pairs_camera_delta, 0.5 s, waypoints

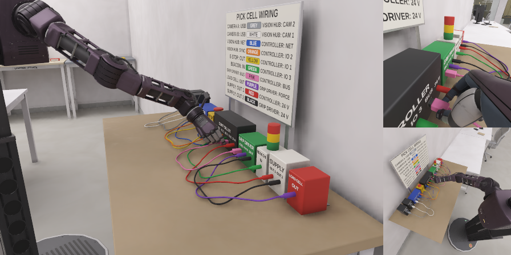R 106 47 1084, 59 70 39, 26 30 -92, 4, tips 12 28 104, 13 50 106, 6 38 53, -8 36 47, -18 35 43. Base. Camera 417, -2 -95 -30

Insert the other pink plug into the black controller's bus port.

position x=+10 y=+0 z=+6 rotation rx=+1.0 ry=+1.9 rz=+0.7 grip=-4 thumb thumb_x=+8 thumb_y=+32 thumb_z=-17 index index_x=+7 index_y=-33 index_z=-18 middle middle_x=+0 middle_y=+0 middle_z=+0 ring ring_x=+0 ring_y=-1 ring_z=+0 little little_x=+0 little_y=+0 little_z=+0 | base forward=+0 left=+0 turn_left=+0.0
